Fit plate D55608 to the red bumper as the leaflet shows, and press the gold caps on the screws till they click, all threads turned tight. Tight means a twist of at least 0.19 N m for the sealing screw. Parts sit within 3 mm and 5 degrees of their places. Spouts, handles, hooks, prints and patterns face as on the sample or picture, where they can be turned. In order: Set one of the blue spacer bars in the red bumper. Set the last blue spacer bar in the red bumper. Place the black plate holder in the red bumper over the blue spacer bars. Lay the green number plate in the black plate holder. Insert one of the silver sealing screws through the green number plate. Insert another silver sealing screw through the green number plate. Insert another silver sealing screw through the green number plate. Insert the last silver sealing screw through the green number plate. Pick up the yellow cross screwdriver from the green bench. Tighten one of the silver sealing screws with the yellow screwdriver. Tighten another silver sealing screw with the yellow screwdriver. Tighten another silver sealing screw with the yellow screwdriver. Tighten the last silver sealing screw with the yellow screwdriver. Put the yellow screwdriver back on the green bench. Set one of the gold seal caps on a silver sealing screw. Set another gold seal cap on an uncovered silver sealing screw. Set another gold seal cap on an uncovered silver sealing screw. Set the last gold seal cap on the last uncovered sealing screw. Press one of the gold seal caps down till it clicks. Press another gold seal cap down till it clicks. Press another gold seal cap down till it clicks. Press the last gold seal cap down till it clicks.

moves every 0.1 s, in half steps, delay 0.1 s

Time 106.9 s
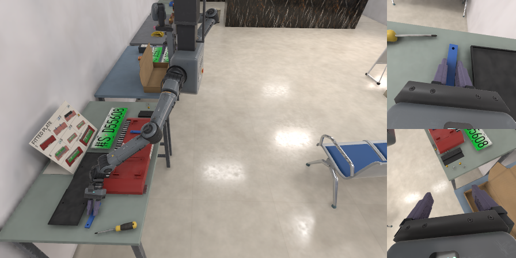C541 R451682709480577439405500530094e540610721 L375769396492563423401500510023e450691470

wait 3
L500492500
L500482500
L503468504500504500500
L506456510503508499500
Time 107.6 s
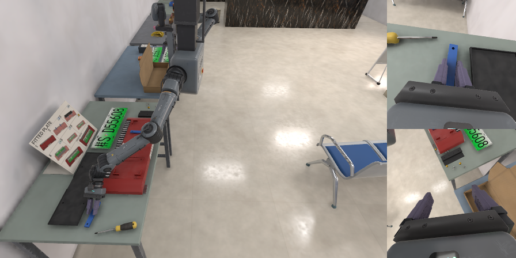C541 R451682709480577439405500530094e540610721 L375766396492563423401500511023e451690470

L512442520505514498500
L514434530506520496500
L516442535506522496500e505362469
L516458539506522496500e469336487
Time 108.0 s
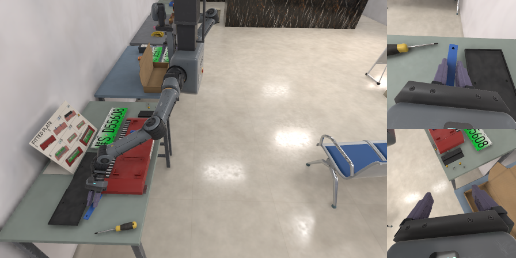C541 R451682709480577439405500530094e540610721 L377753401483566426403501523023e458676463

L518468540507522495500e453344508
L525468548509526496500e459352524
L537462561509532496500e476354535
L549464572509536496500
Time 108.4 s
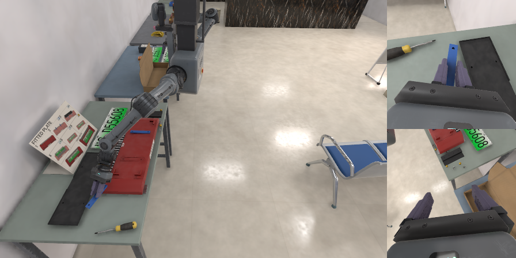C541 R451682709480577439405500530094e540610721 L382745412471569434409502542023e450641463

L553472581509540496500
L553482587508542497500
L552488589504542500500
L551494590504542502500
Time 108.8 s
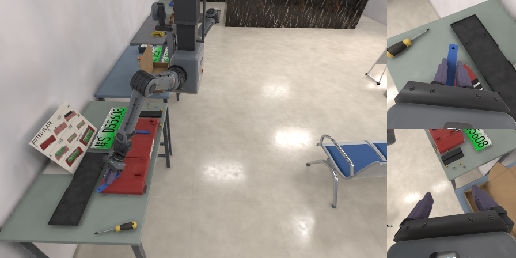C541 R451682709480577439405500530094e540610721 L393740430456574449426501567023e450618471

L548498591503542504500
L550500592503542504500
L550502592500542504500
L549504590498542508500
